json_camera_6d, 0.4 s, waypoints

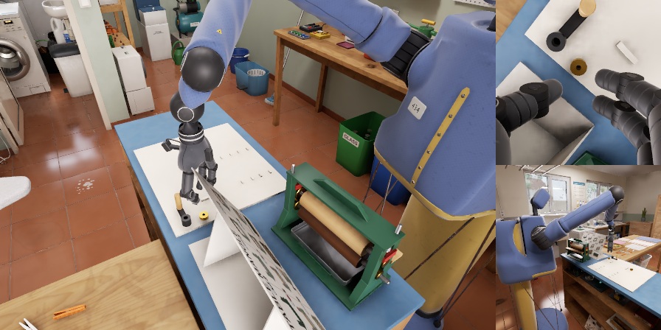R -133 73 864, 1 78 63, 35 -60 72, 32, tips 0 -28 176, 15 26 178, -15 26 178. Base. Camera 1595, 0 -78 -62
{"arm": {"position": [-0.133, 0.073, 0.864], "rotation": [-0.938, -0.211, 0.275, 0.347, -0.595, 0.725], "gripper": 0.032, "thumb": [0.000, -0.028, 0.176], "index": [0.015, 0.026, 0.178], "middle": [-0.015, 0.026, 0.178]}, "base": [0.000, 0.000, 0.000]}

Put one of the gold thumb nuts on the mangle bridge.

{"arm": {"position": [-0.132, 0.146, 0.920], "rotation": [-0.939, -0.213, 0.269, 0.343, -0.590, 0.731], "gripper": 0.032, "thumb": [0.000, -0.028, 0.176], "index": [0.015, 0.027, 0.178], "middle": [-0.015, 0.027, 0.177]}, "base": [0.000, 0.000, 0.000]}
